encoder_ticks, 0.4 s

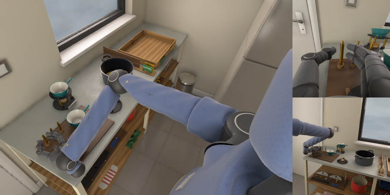R joints 79 9 -121 97 -68 -104 -81, 854 60 939, 100 0 -3, 0 -100 0, 30, tips 0 -27 177, 15 25 178, -15 26 178. Torso joints 786. Base. Camera 178 181 1825, 36 -59 -72, -80 -59 8
2946,2145,668,3154,1274,869,1129,30,0,-27,177,15,25,178,-15,26,178,786,0,0,2048

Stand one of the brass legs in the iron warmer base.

2946,2145,668,3154,1274,869,1129,13,0,-18,177,15,17,178,-15,17,178,786,0,0,2048
